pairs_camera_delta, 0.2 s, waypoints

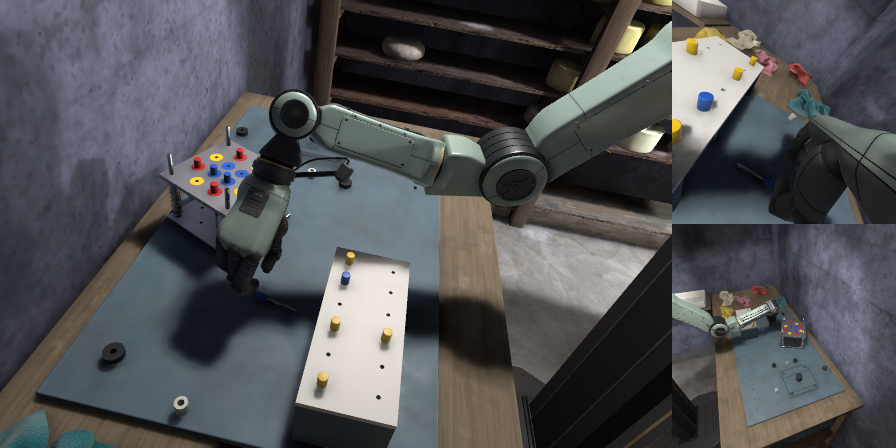R -124 88 718, -12 75 66, -42 56 -71, 10, tips 22 36 129, 24 78 130, 8 52 89, -14 49 79. Base. Camera 1493, 12 -75 -66

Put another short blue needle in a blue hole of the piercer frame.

position x=-3 y=+15 z=+14 rotation rx=+0.2 ry=-1.5 rz=-1.3 grip=+1 thumb thumb_x=+1 thumb_y=-1 thumb_z=-1 index index_x=+0 index_y=+1 index_z=+0 middle middle_x=+0 middle_y=+0 middle_z=+0 ring ring_x=+0 ring_y=+0 ring_z=+0 | base forward=+0 left=+0 turn_left=+0.0
